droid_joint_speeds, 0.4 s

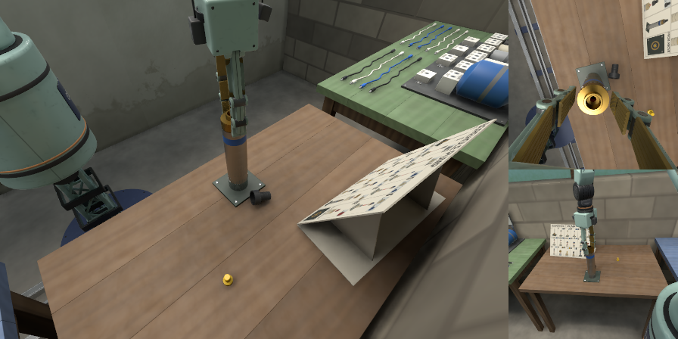R joints 54 38 122 0 20 -32, 407 -511 259, 0 0 -100, -38 -93 0, 72. Torso joints 253. Camera 136 -888 584, 44 50 -74, 75 -67 0

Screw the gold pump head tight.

[0.00, 0.00, 0.01, 0.01, -0.01, -1.51, 0.59, 0.000]
